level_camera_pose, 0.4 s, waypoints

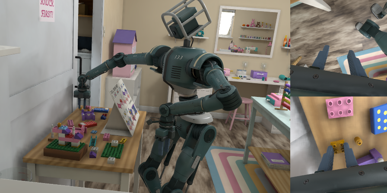R -412 603 1966, 0 100 0, 100 0 -3, 25. L 133 580 1266, 0 100 -1, 57 1 82, 44. Base. Camera 638, 2 24 97, 100 -8 0
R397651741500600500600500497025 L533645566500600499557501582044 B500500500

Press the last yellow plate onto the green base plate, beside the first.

R401633729500600500600500497000 B500500501
